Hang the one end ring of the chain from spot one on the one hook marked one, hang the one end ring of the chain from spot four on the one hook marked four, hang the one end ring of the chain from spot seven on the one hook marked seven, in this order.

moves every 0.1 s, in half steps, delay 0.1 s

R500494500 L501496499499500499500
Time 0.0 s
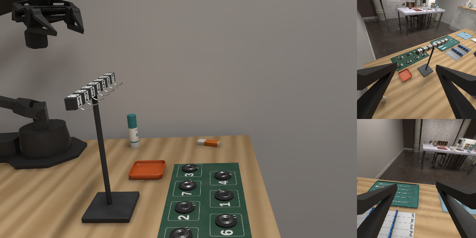C518 R448513235595530497500490401066 L443512443566550444434503425066

L506500500501500501500
L514500495505500503500
L525502489510502505500
L547504477517506507500
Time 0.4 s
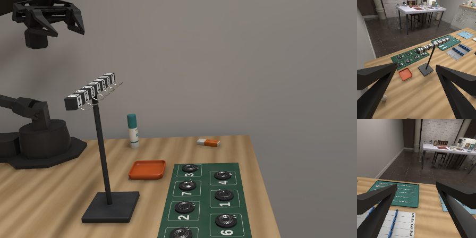C518 R448513235595530497500490401066 L444513444565553446435502424066

L564510464524510508500
L586520452532512512500
L599530446537512518460
L596532449537512518460
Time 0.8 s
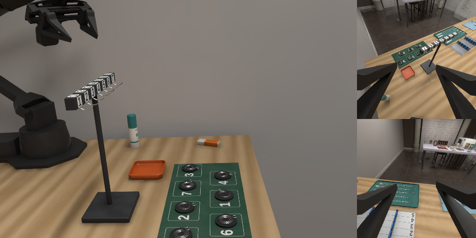C518 R448513235595530497500490401066 L454516438558565451431508428065

R501492499500500497500 L583530455533510516460
L570526464528510513460
L564526467523510511466
L574534463526512514500
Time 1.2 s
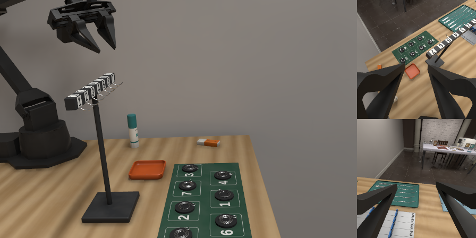C518 R448513235595530497500490401066 L466522432549578461426513433029

L593544454530514519500
L608554446533516522500
R501494499499500499500 L616564441533518522500
L618570443530518521500
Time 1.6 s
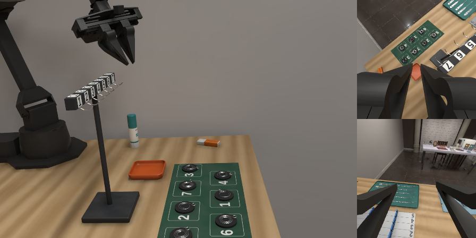C518 R448513235595530496500490401066 L480531425537588471420515442013

L618576445526518520500
L613582447522518518500
L609588448518518517500
L605594452514520512500
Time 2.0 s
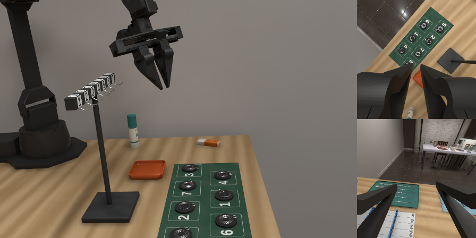C518 R448513235595530497500489401066 L497544417525595481413513452013

L600600456509520510500
L591606461507520510500
L581610465504518513500
L565608471502516514500
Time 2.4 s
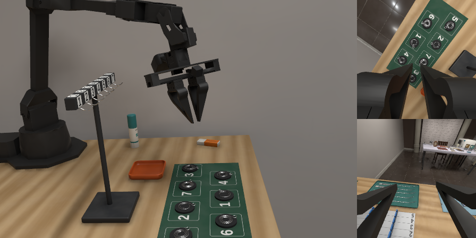C518 R448513235595530497500489401066 L511562411515598484408508463013

L552602477502514514500
L538584485501510513500
L528564489500508508500
L517542495
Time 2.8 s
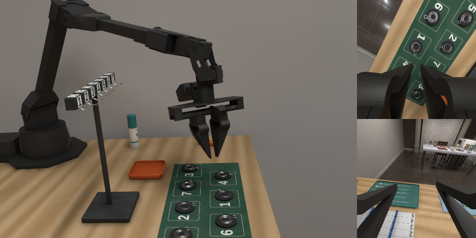C518 R448513235595530497500489401066 L517578408506599485405501469013

L510528499499502501500
L507512499
hold
hold
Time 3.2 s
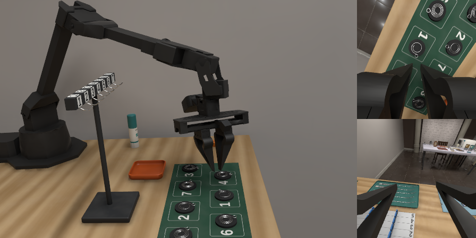C518 R448513235595530497500489401066 L517582408504599485405500470013

hold
L503502497500502497500
L503512495500504497500
L505522490502506496500
L504528486500508494500
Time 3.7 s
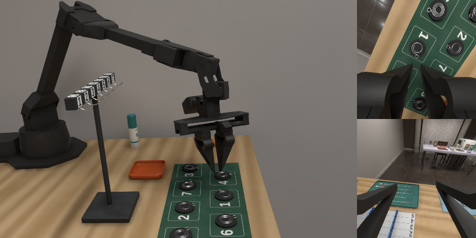C518 R448513235595530497500489401066 L518584408505599485404500471013

L502528485500508494500
L504526486500508494500
L503520489
L503512492
